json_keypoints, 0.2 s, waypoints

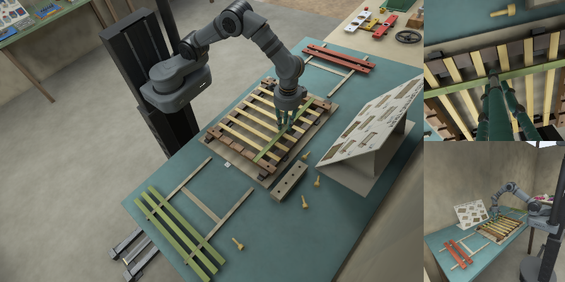R 531 205 38, 0 0 -100, 51 -86 0, 30. Base. Camera 897 -393 869, -53 33 -78, 70 69 -18
{"arm": {"points": [531.4, 205.2, 158.4, 518.5, 226.2, 38.3, 543.7, 183.3, 38.4]}, "base": [0.0, 0.0, 0.000]}

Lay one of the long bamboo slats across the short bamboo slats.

{"arm": {"points": [532.2, 204.5, 157.2, 516.2, 230.7, 37.3, 546.4, 178.3, 37.1]}, "base": [-0.1, 0.8, 0.000]}
